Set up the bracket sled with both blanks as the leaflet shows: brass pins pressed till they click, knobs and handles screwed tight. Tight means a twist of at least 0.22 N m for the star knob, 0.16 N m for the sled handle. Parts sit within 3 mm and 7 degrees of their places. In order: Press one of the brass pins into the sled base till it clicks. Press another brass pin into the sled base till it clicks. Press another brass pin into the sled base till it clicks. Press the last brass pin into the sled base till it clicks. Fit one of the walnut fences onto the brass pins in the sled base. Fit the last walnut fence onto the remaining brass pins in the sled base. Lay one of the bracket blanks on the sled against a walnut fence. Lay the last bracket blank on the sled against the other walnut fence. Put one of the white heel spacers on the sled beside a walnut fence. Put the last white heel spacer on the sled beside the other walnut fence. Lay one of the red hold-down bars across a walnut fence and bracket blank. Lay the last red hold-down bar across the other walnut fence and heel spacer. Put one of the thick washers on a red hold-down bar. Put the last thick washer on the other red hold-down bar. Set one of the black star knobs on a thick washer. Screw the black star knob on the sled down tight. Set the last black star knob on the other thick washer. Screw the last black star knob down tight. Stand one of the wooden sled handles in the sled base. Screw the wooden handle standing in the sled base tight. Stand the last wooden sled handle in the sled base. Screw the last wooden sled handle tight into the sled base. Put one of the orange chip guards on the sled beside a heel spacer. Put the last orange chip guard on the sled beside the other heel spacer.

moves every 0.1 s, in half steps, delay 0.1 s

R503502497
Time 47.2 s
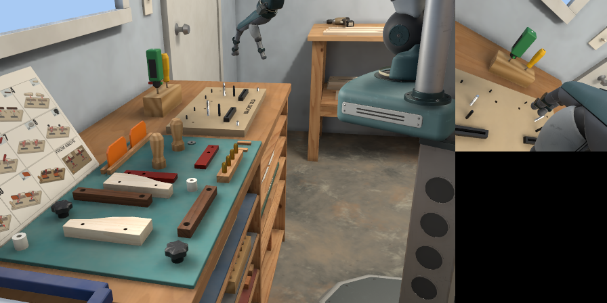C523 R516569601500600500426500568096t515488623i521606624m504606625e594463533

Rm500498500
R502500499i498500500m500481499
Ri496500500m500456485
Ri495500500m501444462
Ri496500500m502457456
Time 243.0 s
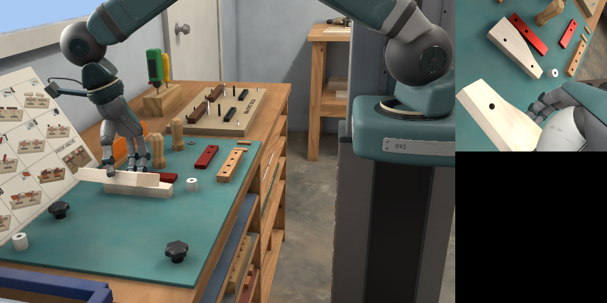C523 R450590434503584445543549576047t515515624i524576625m507578625e526493445

R496488501491466513500
R496490501492468515500
R498490501494468514500
R498490501494466514500
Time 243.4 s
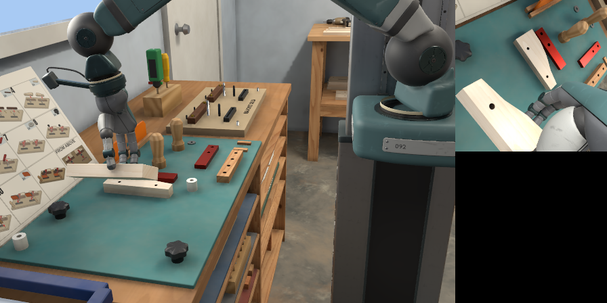C523 R449588434508580441521556580047t515515624i524576625m507578625e529490446

R498492501496466514500
R498496501496466514500
R496496499497466513500
R498496499497466513500
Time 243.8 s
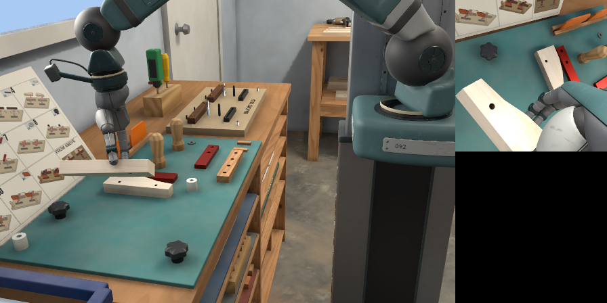C523 R448586434517579441491561579047t515515624i524576625m507578625e531487447

R498498499500466515500
R498498499500466515500
R498498499502466514500
R497498497502466514500
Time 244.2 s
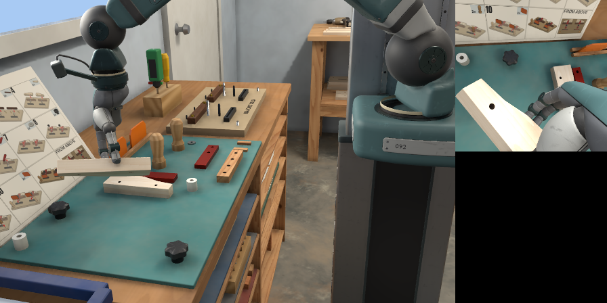C523 R447586434523580444467560573047t515515624i524576625m507578625e533485447

R497500497502466514500
R499500496504466513500
R498498494504466513500
R498498492504466515500
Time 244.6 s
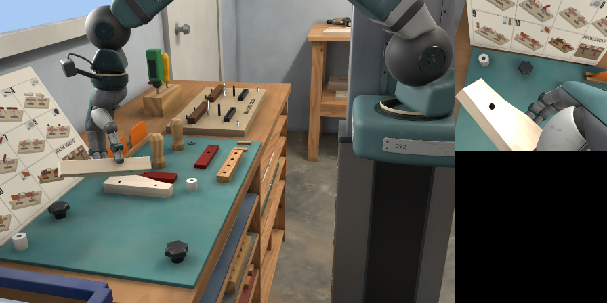C523 R445585434529583453441554560047t515515624i524576625m507578625e534484447

R498500492506468515500
R500500492506468515500
R500500492508468514500
R500500492508466514500
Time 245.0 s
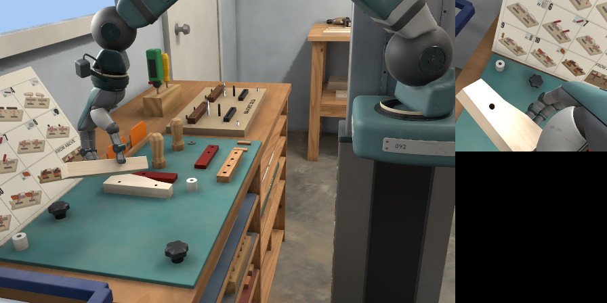C523 R444586434531588463424546546047t515515624i524576625m507578625e536482447

R499500490510466514500
R499500490510468514500
R499500490510468514500
R501500487511468516500
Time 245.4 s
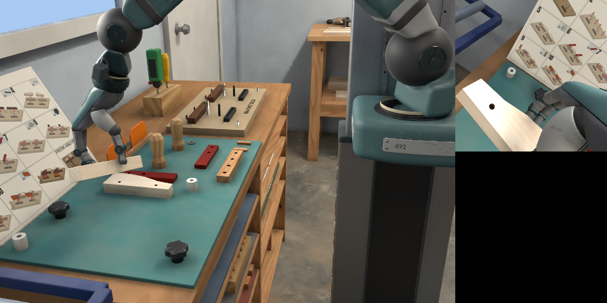C523 R443586434529593478409534524047t515515624i524576625m507578625e537481447

R503500487513468515500t503528494i498486498m499486497
R501500487513468515500
R501502487513470515500
R501502487514470515500
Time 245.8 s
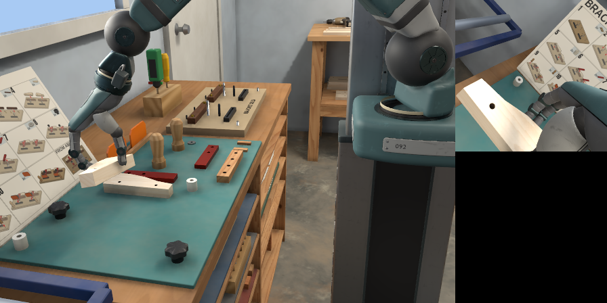C523 R442586434522597493402522503047t515515624i524576625m507578625e539480446

R503502487514470515500
R503502487514470515500
R504504484516470514500
R504502484514474515500
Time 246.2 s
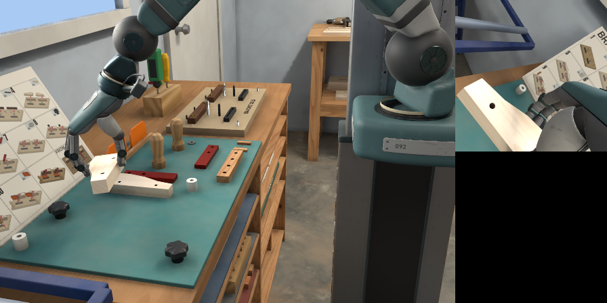C523 R441587434511599507403512481047t516515625i524576626m507578625e540479446

R504502484514478513500
R503502487511482509500
R503502487510486507500
hold
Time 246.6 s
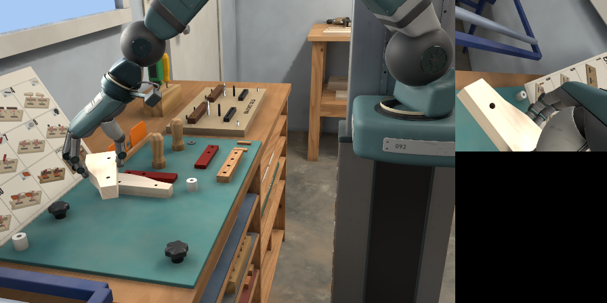C523 R440587434502599516406507467047t516515625i524576626m507578625e541478445

hold
hold
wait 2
R504500484
R503500481
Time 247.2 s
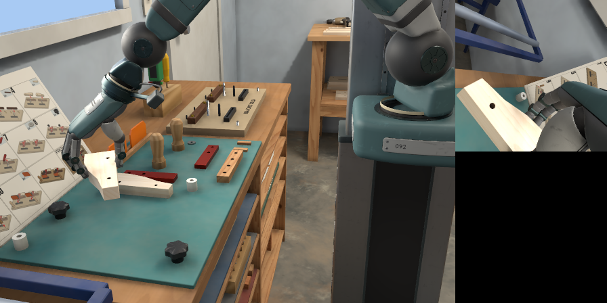C523 R440587434500598518407506464047t516515625i524576626m507578625e541478445

hold
R504500484
hold
R505500488502500501500
hold
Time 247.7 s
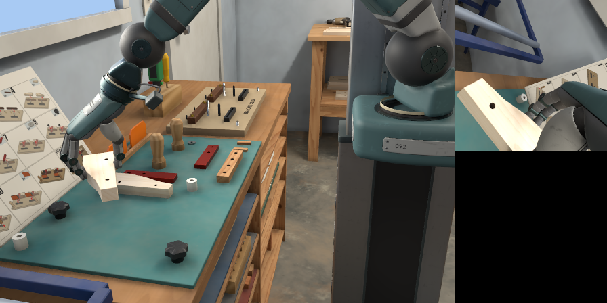C523 R440587433500598518407506464047t516515625i524576626m507578625e541478445

B498500500
B492500500
Rt501528494 B482500500
B472500500
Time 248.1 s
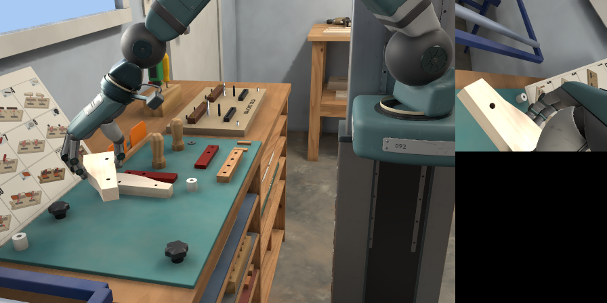C523 R440587434499598518407506463047t516515625i524576626m507578625e541478446

R506498490500502500500 B464500499
B456500499
B449500499
B443500500
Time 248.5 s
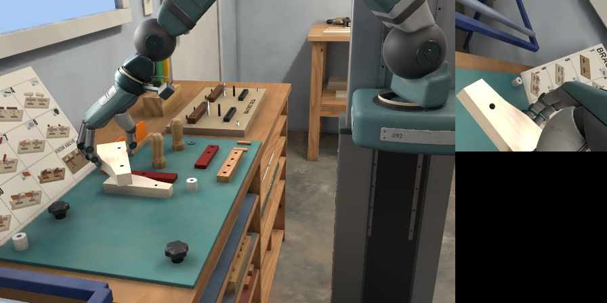C523 R443587449500598518407506464047t515515624i524576626m507578625e545478461

B438500499
B435500499
B432500499
B431500499
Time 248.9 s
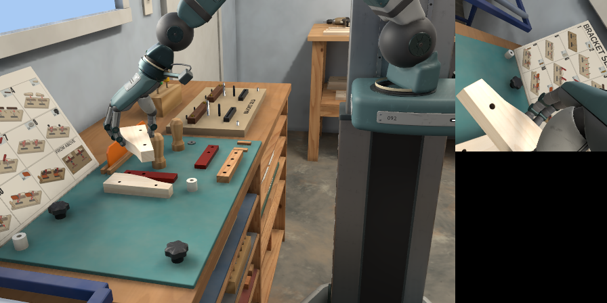C523 R450587475500598518407506464047t515515624i524576626m507578625e551478487

B433500499
B435500499
B439500499
R505500488 B444500499
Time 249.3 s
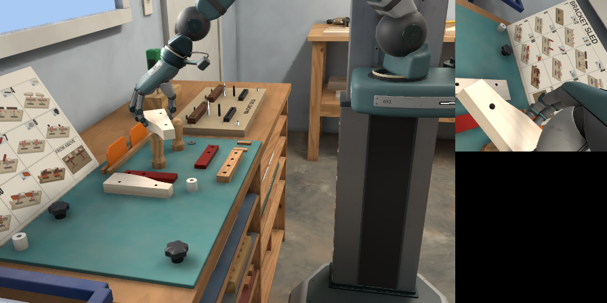C523 R456587501500598518407506464047t515515624i524576626m507578625e558478516

B450500500
B457500500
B466500500
B476500498
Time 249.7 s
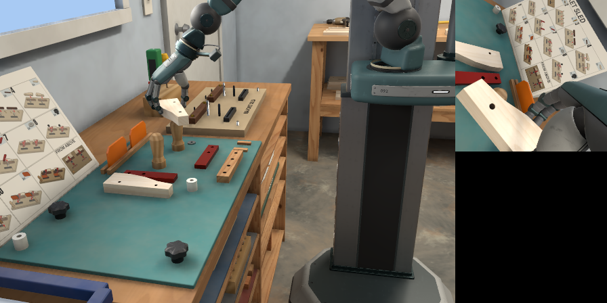C523 R462587526499598517407506464047t515515624i524576626m507578625e563478538

B485500500
B493500500
B499500493
B501500480
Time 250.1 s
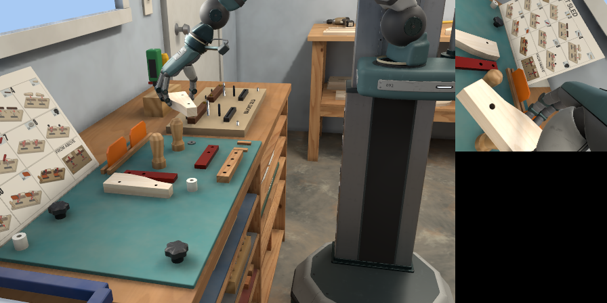C523 R466585536499599517407505465047t515515624i524576626m507578625e562481545

R490512478 B500500465
B500500453
R515490487 B500500442
B500500435
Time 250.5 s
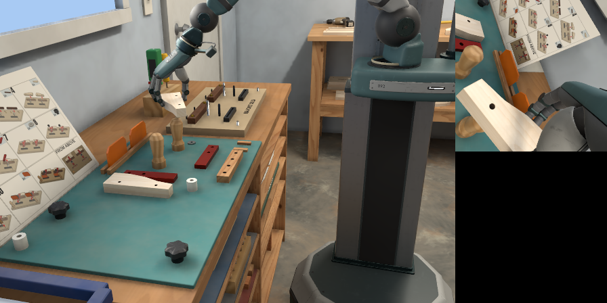C523 R459589550502598518404507474047t515515624i524576626m507578625e560481551

B501500426
R510492491 B501500425
B501500428
B500500433
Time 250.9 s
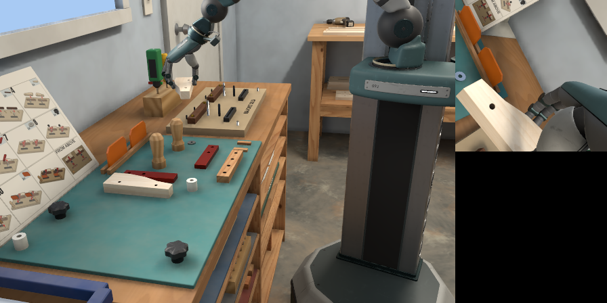C523 R465585577503598518400505492047t515515624i524576626m507578625e560480564

B499500440
B499500451
B500500463
R497502497 B500500477
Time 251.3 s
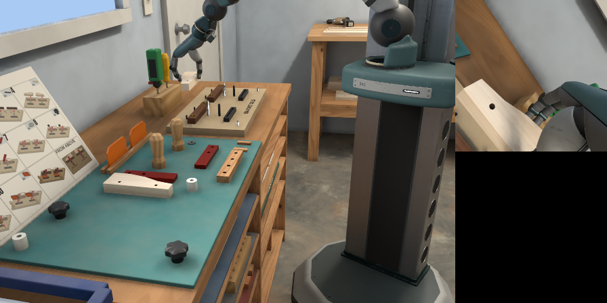C523 R468587611508598516401506513047t515515624i524576626m507578625e559481575

B500500491
R501498498
hold
hold
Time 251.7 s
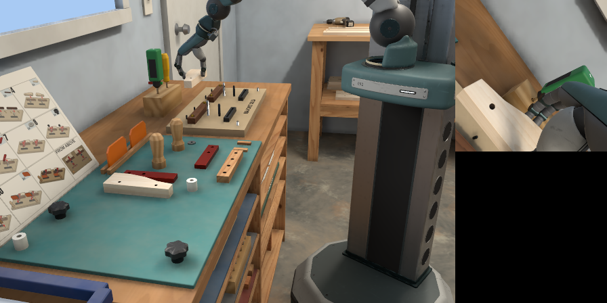C523 R469587617509598516402506518047t515515624i524576626m507578625e559482578

hold
R502498499
hold
hold
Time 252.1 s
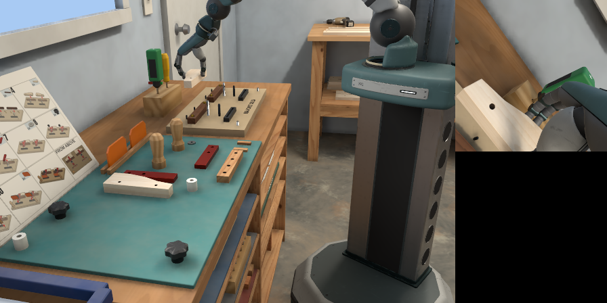C523 R469587617509598516402506517047t515515624i524576626m507578625e559481578

hold
hold
R493528481500498500500
R484556465498496501500
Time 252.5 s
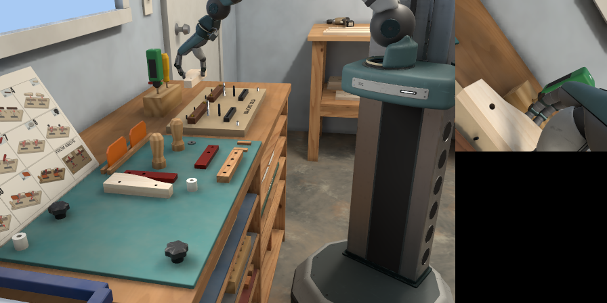C523 R469588616509598516402506517047t515515624i524576626m507578625e559481578

R480568458498494501500
R482564459498494501500
R488552466498496501500
R491538474
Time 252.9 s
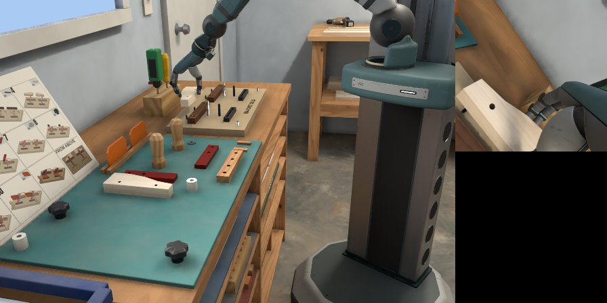C523 R465602608508599515401506513047t515515624i524576626m507578625e552488577

R495520483500498500500
R498504492
hold
hold
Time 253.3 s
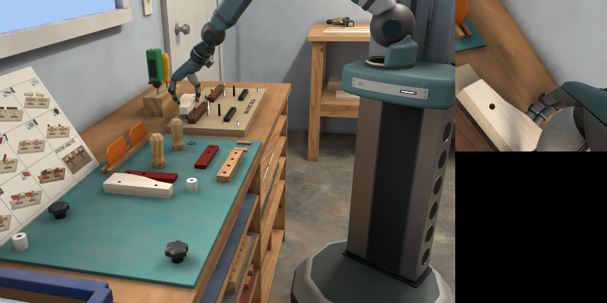C523 R464606605508599515401506512047t515515624i524576626m507578625e549491577

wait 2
R501500502
R502498506
R500498508
hold
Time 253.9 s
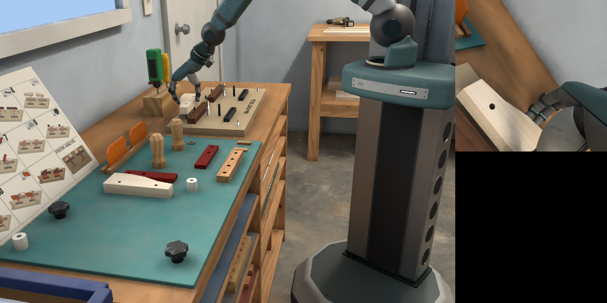C523 R464606606508599515401506512047t515515624i524576626m507578625e549491577

hold
hold
R501504498
R502508493499502502500
hold
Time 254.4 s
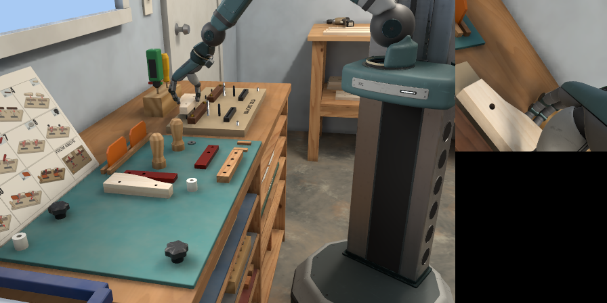C523 R464607606508599515401506512047t515515624i524576626m507578625e549491577

hold
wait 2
R498500499
hold
hold
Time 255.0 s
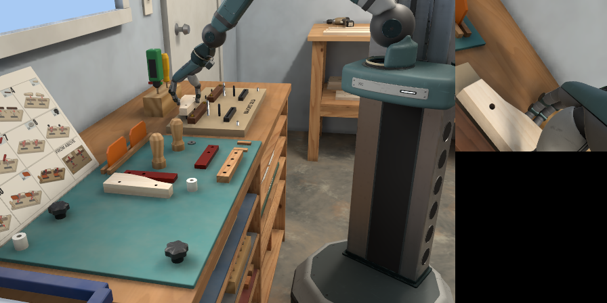C523 R464607605507599514401505513047t515515624i524576626m507578625e549491577

hold
R500500500
R500504500
R500508500
R502508499
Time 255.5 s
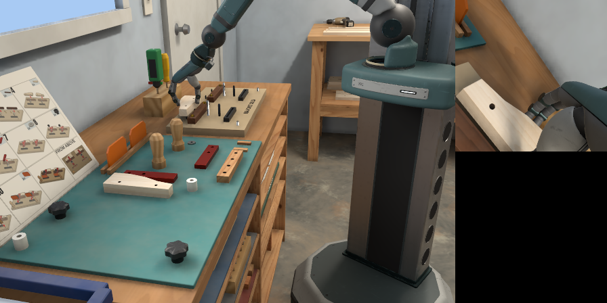C523 R464608605507599514401505513047t515515624i524576626m507578625e548491577

R502508499
R500508500
R500508500
R502508499
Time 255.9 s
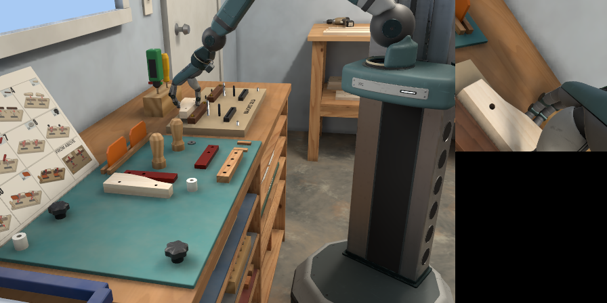C523 R464610605507599514401505513047t515515624i524576626m507578625e547493577

R502508499500498500500
hold
hold
R500502500500500500500t501514498i499493499m500493499
R500498500t499500500i500499500m500499500
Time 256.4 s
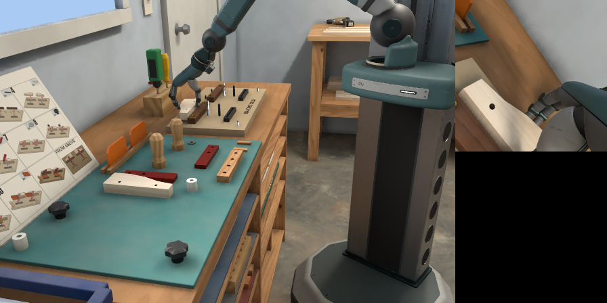C523 R464611605507599515401506512047t515515624i524576626m507578625e547493577

Rt500498500i500502500m500502500
Rt500496500i500504500m500504500
Rt500496500i500507500m500506500
Rt500497500i500506500
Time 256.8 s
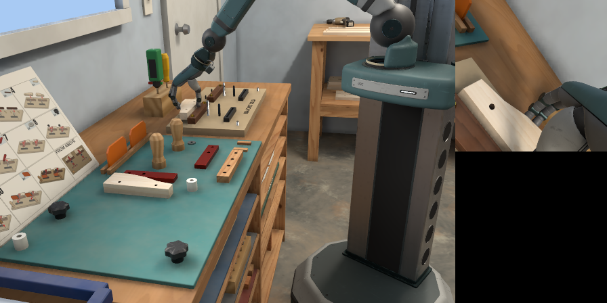C523 R464610605507599515401505512053t515512625i524578626m507580626e547493577

Rt500499500m500502500
R500496500i500501500
R500486500t500501500
R502474499
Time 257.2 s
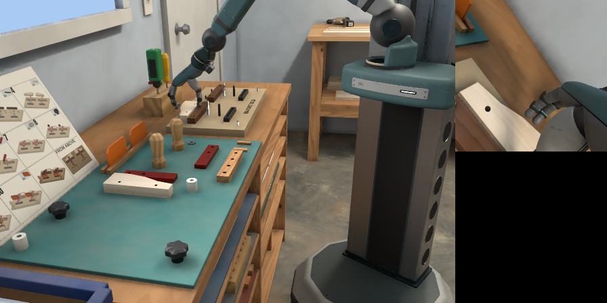C523 R464610605507599515401505512060t515509625i524584626m507584626e547493577

R502466499
R500466500
R500480500
hold
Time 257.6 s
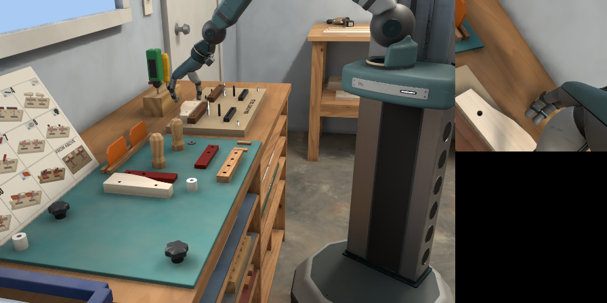C523 R464604605507599515401505512059t515510625i524584626m507584626e550489576

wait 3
Ri499501500m500498499
Rt500495501i498506501m499488496
Rt500487500i495514500m498470480
Rt500481499i494518499m499464462
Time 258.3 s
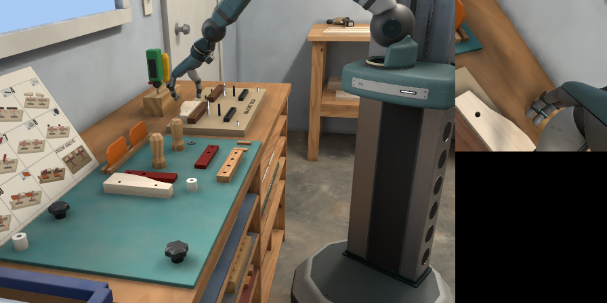C523 R464603605507599515401505512059t515509625i523586626m506581624e550489576

Rt501483498i494515498m501473458
Ri496508498
hold
Rm500499494
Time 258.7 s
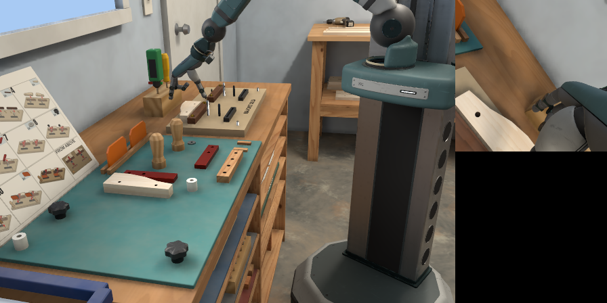C523 R464603605507599515401505512070t515489624i516604624m506544581e550489576

Rm500500496
R491496484502494499500t499511501i499489501
R475490455504486501500
R462486432505480503500t500514501i500487501m500500499
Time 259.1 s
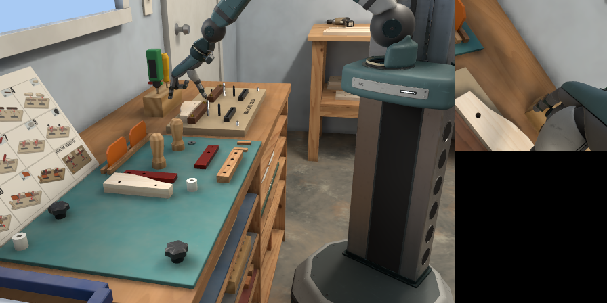C523 R463603604507599515401505511068t516490624i515603625m506544575e550489576

R456486417507476502500t500504501i500496501
R458486408507472502500t501512501i501487501m500500497
R460486403507472504500t500503500i500496500m500500499
R462486401507474504500t500513500i500487500m500500498
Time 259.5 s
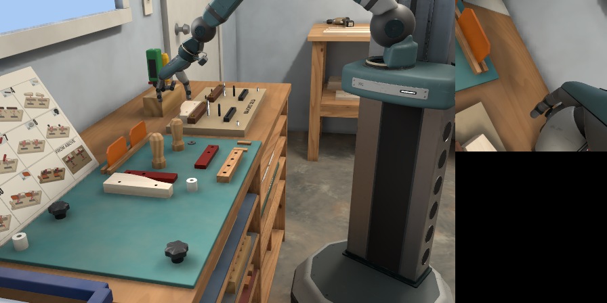C523 R454600588502598521400504493049t515503625i515590626m506544574e548489568

R466488400507474504500t500497499i500504499m500500502
R469494398507474504500t500497499
R473496397505474505500
R477496396505474505500i500503500
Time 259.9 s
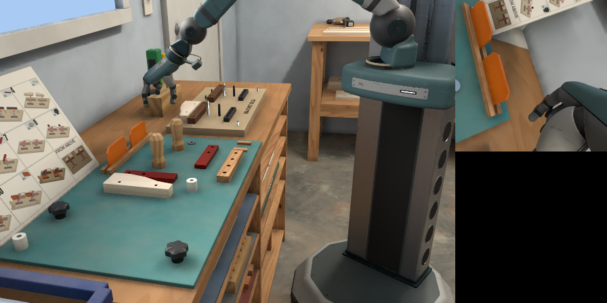C523 R446597567495596526404502473043t515507625i515586626m506544574e545491560

R479496396505474505500
R483498397505474505500
R487500394505474505500
R491502394505474505500
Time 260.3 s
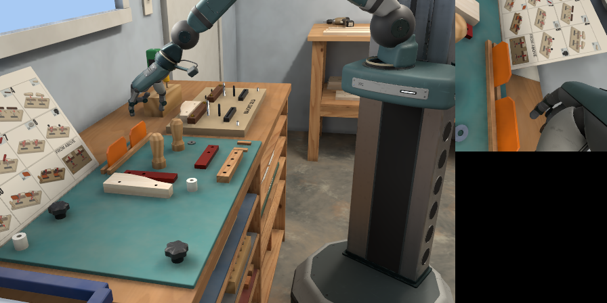C523 R441596545486595529411501454047t515505624i515589626m506544575e543493551

R496500395506476507500
R499500394506476507500
R501500394505476505500
R503502393505476505500
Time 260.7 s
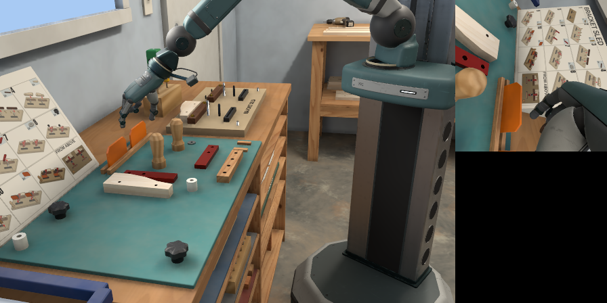C523 R439596523477592530421500438047t515505624i515589626m506544575e542496541

R508500396504476507500
R512502395504476507500
R515502396504476507500
R519508397504476507500
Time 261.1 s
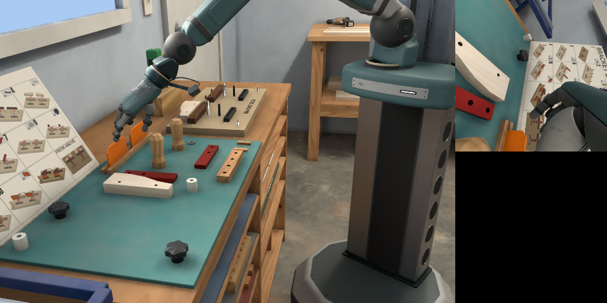C523 R439597500467590529434500425047t515505624i515589626m506544575e543499532

R521514398504478507500
R519526414504480505500
R516542437503486503500
R510548462501492502500
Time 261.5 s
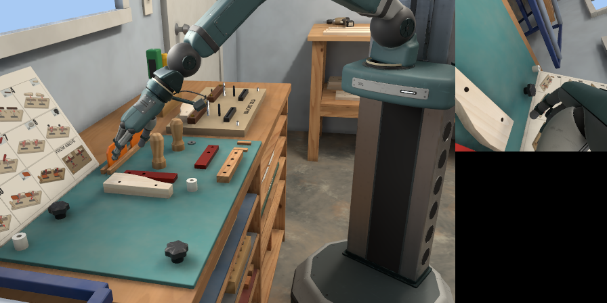C523 R443600479459587526447501415047t515505624i515589626m506544575e543504523

R505546482
R503534495
R502516499
hold
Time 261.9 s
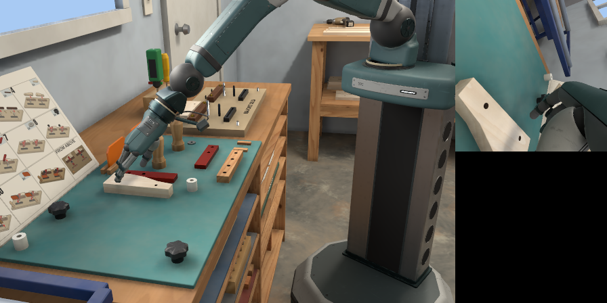C523 R444609474457587525450501413047t515505624i515589626m506544575e541510520

hold
hold
R500516500
R500534500498502499500
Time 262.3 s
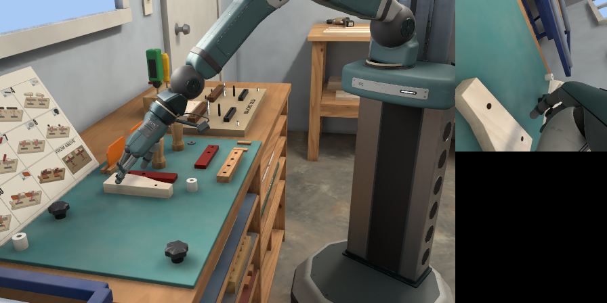C523 R444610474457587525450500413047t515505624i515589626m506544575e541510520

R500538500497504497500
R500530500
R502514499
hold
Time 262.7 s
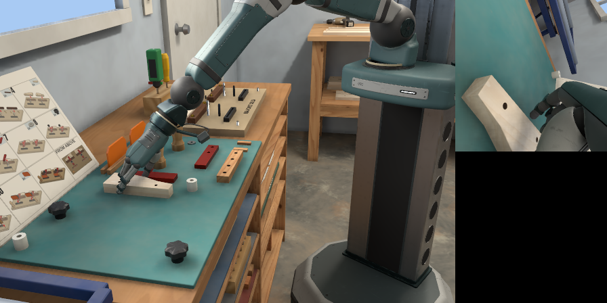C523 R444616474459588525449500414047t515505624i515589626m506544575e539515519

R500500500
hold
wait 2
Rt500505500i500496500
hold
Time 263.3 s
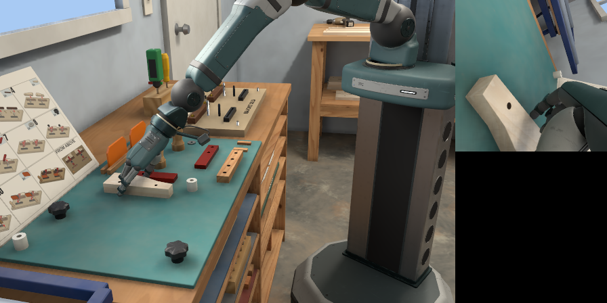C523 R444618474459588525449500414046t515505624i515589626m506544575e539515519

Rt500505500i500496500
Rt500504500i500496500
Rt500504500i500496500
Rt500504500i500496500
Rt500504500i500495500
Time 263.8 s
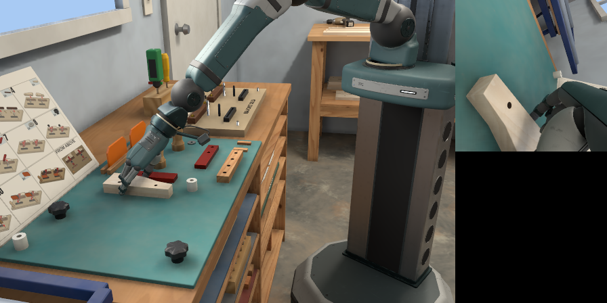C523 R444618474459588525449500414038t515511624i515583626m506544575e539515519

Ri500495500
Rt500499500i500495500
Rt500504500m500500499
Rt501515498i501486498m500500497
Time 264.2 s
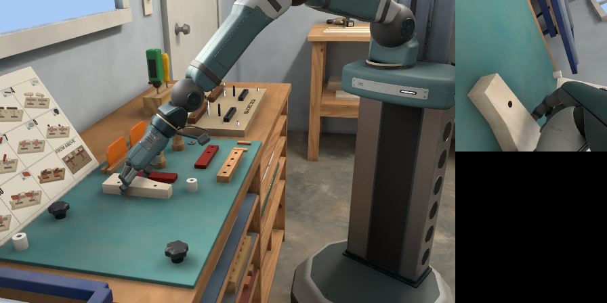C523 R444618474459588525449500414034t515512624i515579626m506544575e539515519

Rt502526495i502478495
Rt502527494i503476494m500500497
Rt502528494i503473493m500500497
Rm500500497
Rt501527494m500500497
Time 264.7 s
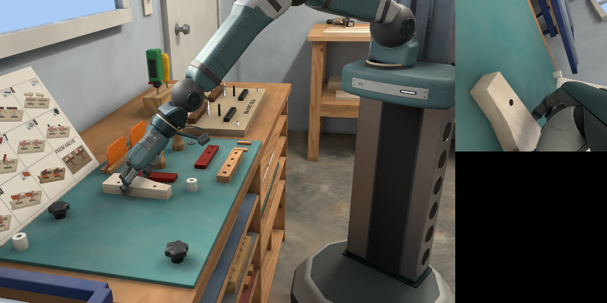C523 R444618474459588525449500414030t516515624i516578625m506544570e539515519

Rm500500497
R500480500
R500446500m500500497
R501418502
R500404508500502500500m500500497
